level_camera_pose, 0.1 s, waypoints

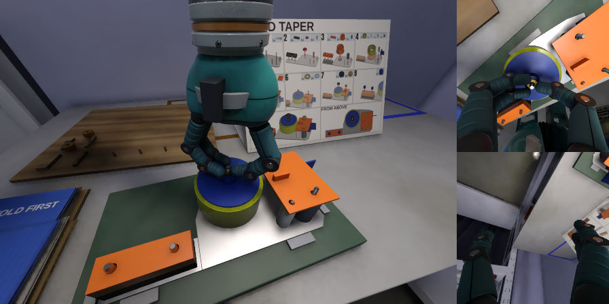R 331 -20 6, 26 94 22, -66 0 75, 126, tips 0 -75 146, 12 74 147, -12 74 147. L 1 163 149, 0 100 -1, 92 0 -38, 5, tips 0 12 130, 12 -10 130, -12 -10 131. Base. Head 28 40. Camera 255, 0 64 77, 100 0 0
R583495251526594522434500575126t500500500i500500500m500500500 L500541287500600499592500462005t500500500i500500500m500500500 B500500500 E500500

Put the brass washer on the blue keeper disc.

R583495251525594522433500574126 L500541287500600499592500462013t500504500i500496500m500496500
